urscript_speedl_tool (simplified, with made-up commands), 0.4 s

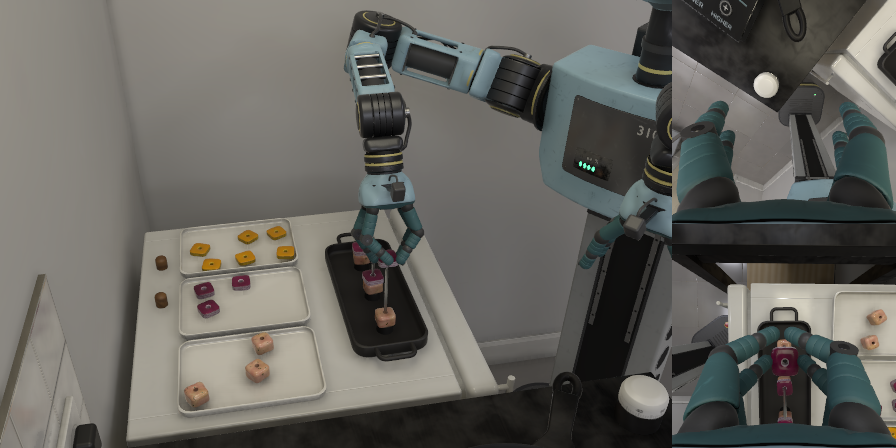R 78 663 892, 7 92 -40, -98 0 -19, 4, tips 19 -12 128, 19 8 127, -19 23 131, -19 -21 130. L 380 553 700, 0 100 0, -71 0 70, 112, tips 19 66 131, 19 -66 131, -19 -66 131, -19 66 131. Base. Camera 837, -1 56 83, 100 1 0

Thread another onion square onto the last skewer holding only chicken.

right: speedl(in_tool([-0.001, 0.003, 0.003, 0.00, 0.00, 0.00]), a=5)
right: rq_move(248)
right: set_thumb([0.000, 0.000, 0.000])
right: set_index([0.000, 0.000, 0.000])
right: set_middle([0.000, 0.000, 0.000])
right: set_ring([0.000, 0.000, 0.000])
left: speedl(in_tool([0.000, 0.000, 0.000, 0.00, 0.00, 0.00]), a=5)
left: rq_move(0)
left: set_thumb([0.000, 0.000, 0.000])
left: set_index([0.000, 0.000, 0.000])
left: set_middle([0.000, 0.000, 0.000])
left: set_ring([0.000, 0.000, 0.000])
set_base([0.000, 0.000, 0.000])
